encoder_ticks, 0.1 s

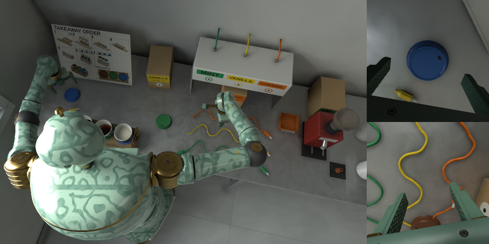R joints 78 84 -92 103 -121 84 -102, 381 -482 106, 1 0 -100, 99 14 1, 65. L joints 58 29 -37 57 85 -118 -97, 579 350 81, 0 1 -100, 54 -84 -1, 110. Torso joints 372. Base. Camera -105 -281 1277, 37 -1 -93, 0 -100 1
2931,2999,999,3216,671,3001,888,65,2710,2380,1628,2702,3017,701,946,110,372,0,0,2048

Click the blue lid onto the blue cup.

2929,2998,1000,3217,674,2999,892,64,2710,2380,1629,2701,3017,701,945,110,372,0,0,2048
